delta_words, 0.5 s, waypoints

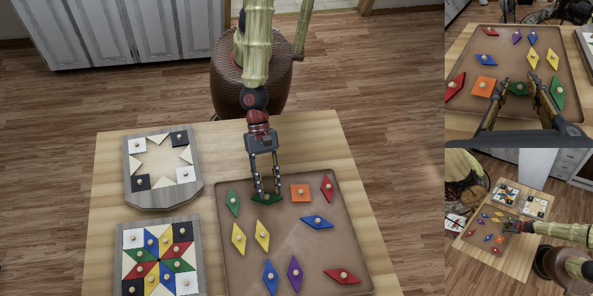R 129 958 468, 17 70 -69, -97 0 -24, 40. Base. Camera 1025, -1 84 54, 100 1 0

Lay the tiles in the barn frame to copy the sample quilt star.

R left 3 down 2
